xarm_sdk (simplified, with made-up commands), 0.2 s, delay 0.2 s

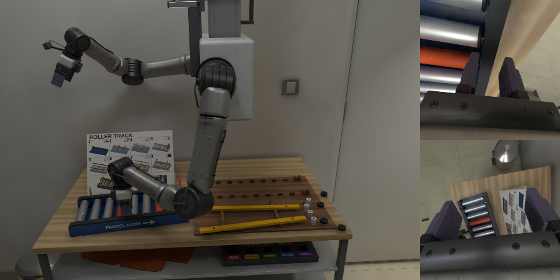R 636 -90 540, 50 0 -87, 0 -100 0, 94. L 388 154 86, 0 0 -100, -14 99 0, 32. Base. Camera 95 1270 810, -2 -93 -37, -100 4 -3
right.set_servo_cartesian([635.7, -90.0, 540.0, -179.8, -29.9, -0.2])
right.set_gripper_position(850)
left.set_servo_cartesian([388.1, 153.7, 86.4, 179.9, 0.0, -172.2])
left.set_gripper_position(286)
base.move(0.0, 0.0, 0.0)

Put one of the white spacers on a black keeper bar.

right.set_servo_cartesian([635.0, -90.1, 539.7, -179.8, -29.9, -0.2])
left.set_servo_cartesian([308.0, 157.2, 119.2, 179.9, 0.0, -171.7])
base.move(-0.1, 0.0, 0.0)
